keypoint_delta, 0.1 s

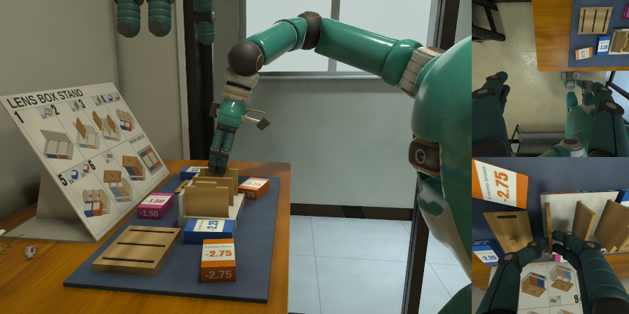R -40 224 776, -26 97 -3, -12 -6 -99, 3, tips 0 -11 146, 12 10 147, -12 9 147. L -47 -31 341, 0 100 0, 21 0 98, 126, tips 0 75 145, 12 -74 147, -12 -74 147. Base. Camera 1070, 0 25 97, 100 1 0

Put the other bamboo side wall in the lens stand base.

R500485500500501507498500494t500495499i500505499m500506499 L500500500 B500500500
